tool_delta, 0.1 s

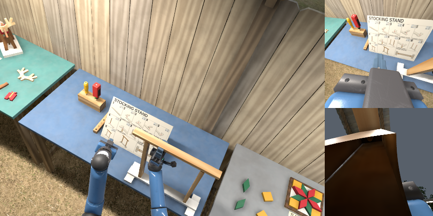R 166 1094 654, 4 -100 -2, -46 0 -89, 37. L -89 1205 723, 10 56 82, 93 25 -28, 0. Base. Camera 1544, 12 77 63, 99 -15 0

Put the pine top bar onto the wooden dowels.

R501498489501500500490 L500500501500500500501
